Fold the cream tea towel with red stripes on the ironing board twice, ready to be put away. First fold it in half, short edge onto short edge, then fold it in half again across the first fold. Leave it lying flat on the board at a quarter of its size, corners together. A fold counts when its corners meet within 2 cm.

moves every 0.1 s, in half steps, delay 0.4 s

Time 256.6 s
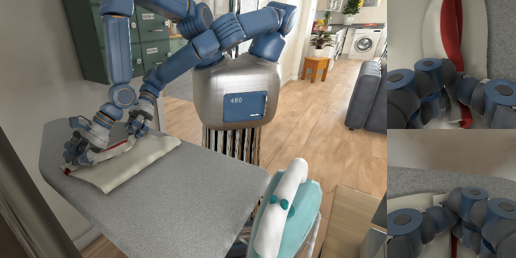C527 R416580375443566451425482563000t500494611i516506613m483510615e455471426 L445581416470562428422527556000t500508611i516494613m484489615e528508445

hold
hold
R504486501 L511480499
R508474502 L523460498
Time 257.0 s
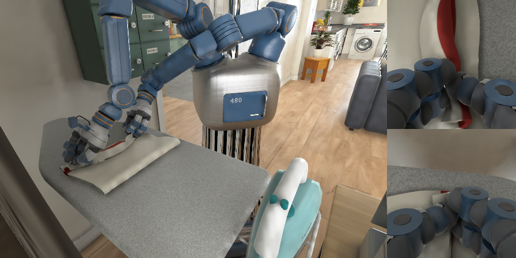C527 R416580375443566451425482563000t500494611i516506613m483510615e455471426 L444581416470562428422527556000t500508611i516494613m484489615e527509446

R512466503 L535450495
R513466504 L539452494
R516466502 L544454490
R519468499 L548460486
R519472499 L543470487
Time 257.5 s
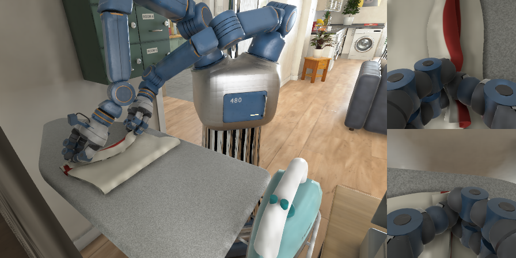C527 R417577376443566451425482563000t500494611i516506613m483510615e456467427 L447576416469562428422527557000t500508611i516494613m484489615e531502442

R517480499 L534480489
R508490500 L518490495
hold
R500500500 L499500502
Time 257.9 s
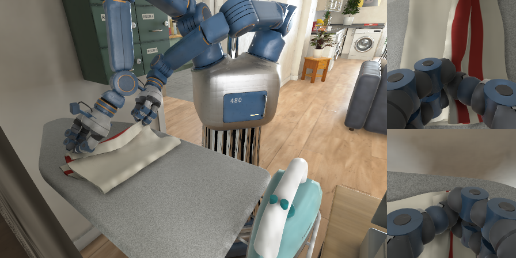C527 R421570376443566451425482563000t500494611i516506613m483510615e459460429 L457566414469562428422527557000t500508611i516494613m484489615e539493434

hold
hold
hold
R494510507 L499518504
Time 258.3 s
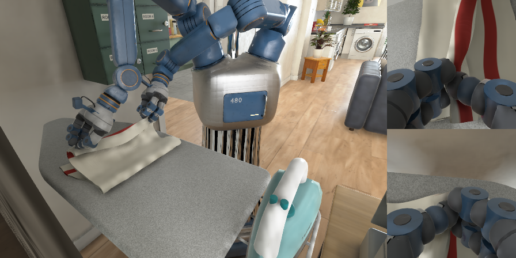C527 R422568376443566451425482563000t500494611i516506613m483510615e459459429 L461564413470562428422527556000t500508611i516494613m484489615e541492433

R487522515 L496536507
R484530518 L493544509
R483530516 L493542509
R486530513 L491542508
R487528511 L487538509
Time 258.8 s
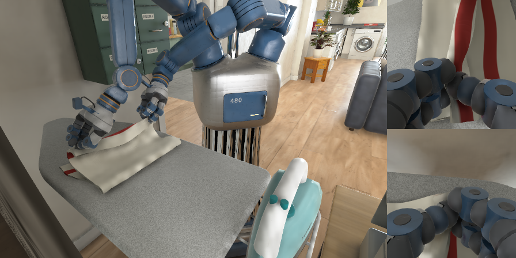C527 R421569377443566451425482563000t500494611i516506613m483510615e458461429 L461567413470562428422527556000t500508611i516494613m484489615e540494434

R489526509 L485528510
R492518506 L487520509
R495510503 L494510507
L499502502
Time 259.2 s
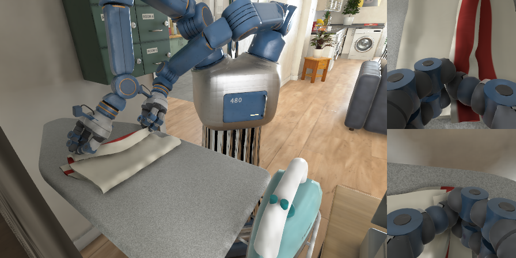C527 R418576379443566451425482563000t500494611i516506613m483510615e454467428 L459576415470562428422528556000t500508611i516494613m484489615e536501437

hold
hold
hold
R508476494 L505476497e512490489
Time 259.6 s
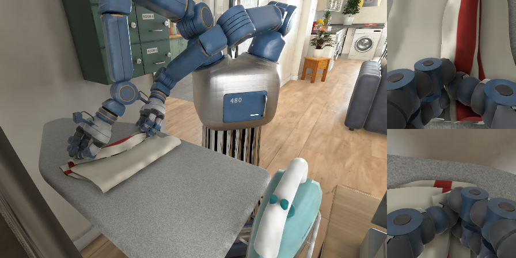C527 R416580381443566451425482563000t500494611i516506613m483510615e453469428 L456580416470562428422528556000t500508611i516494613m484489615e535503438

R516452486 L512452493
R525436478 L521432485
R533430472 L529424479
R539432465 L534426474
R546434463 L542430470
